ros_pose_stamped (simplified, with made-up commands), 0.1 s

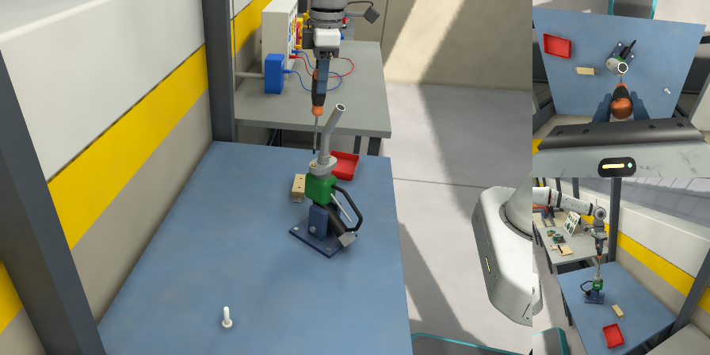R 556 -35 424, 1 0 -100, -24 97 0, 33. Base. Camera 448 816 744, 22 -81 -55, -97 -26 0
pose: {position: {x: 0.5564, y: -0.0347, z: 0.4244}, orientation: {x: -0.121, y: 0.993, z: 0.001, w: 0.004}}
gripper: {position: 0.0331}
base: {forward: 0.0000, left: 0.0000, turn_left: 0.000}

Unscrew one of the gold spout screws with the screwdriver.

pose: {position: {x: 0.5570, y: -0.0348, z: 0.4242}, orientation: {x: -0.121, y: 0.993, z: 0.002, w: 0.004}}
gripper: {position: 0.0234}
